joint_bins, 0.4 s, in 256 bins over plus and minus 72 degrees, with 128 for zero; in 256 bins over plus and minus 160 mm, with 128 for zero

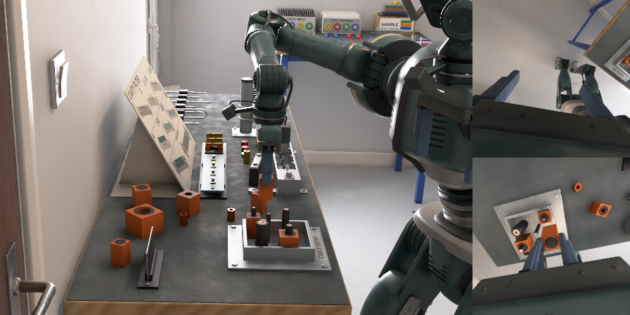R joints 109 53 -108 128 -83 81 -86, 348 -186 146, 0 -1 -100, -35 -94 1, 28. L joints 6 121 26 123 -47 97 -138, 283 306 346, 0 0 -100, 0 -100 0, 110. Torso joints 415. Base. Camera 931 1109 696, -35 -87 -34, -93 36 3

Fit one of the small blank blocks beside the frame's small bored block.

123 125 126 128 122 124 131 40 128 128 128 128 128 128 128 255 128 128 128 128
